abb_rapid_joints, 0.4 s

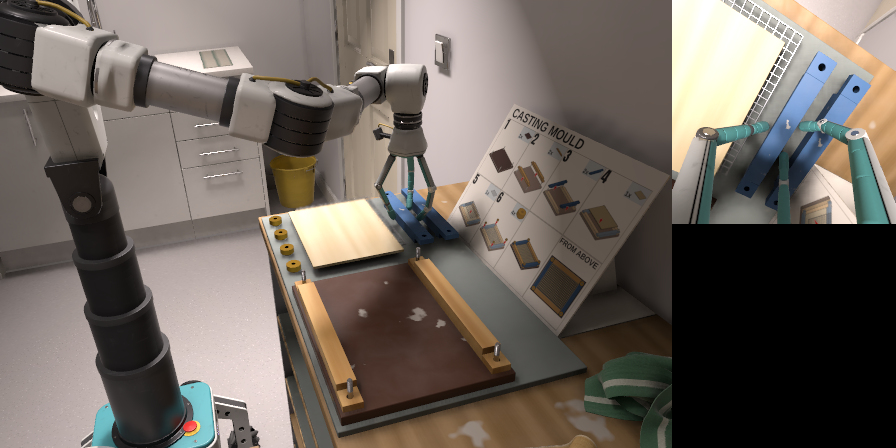R joints 70 17 -82 74 71 -86 55, 659 -49 888, 0 0 -100, 100 1 0, 52, tips 0 -32 200, 28 17 199, -28 16 199. Torso joints 449. Base. Camera 236 -1099 1459, 21 86 -47, 96 -27 -6
MoveAbsJ [70.4,17.3,-82.2,74.1,71.1,-86.4,55.5], vmax, fine, tool0;
g_MoveTo 52.2;
Set_thumb [0.0,-32.4,199.6];
Set_index [27.9,16.5,199.4];
Set_middle [-28.3,16.2,199.5];
Set_torso [448.7];
Set_base [0.0,0.0,0.0];

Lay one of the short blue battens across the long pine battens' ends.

MoveAbsJ [69.8,17.2,-82.4,73.6,70.6,-85.7,55.3], vmax, fine, tool0;
g_MoveTo 51.9;
Set_thumb [0.0,-32.2,199.6];
Set_index [27.1,16.0,199.3];
Set_middle [-28.0,16.6,199.4];
Set_base [0.0,-0.1,0.0];
